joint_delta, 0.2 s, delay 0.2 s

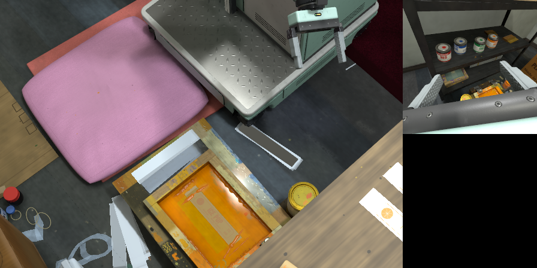R joints -61 57 47 114 42 -74 114, 275 508 740, 48 77 -41, 87 -36 33, 110. Torso joints 465. Camera 951 1008 2142, -22 -36 -91, -75 65 -7

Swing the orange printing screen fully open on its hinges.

R517507495522466501524500
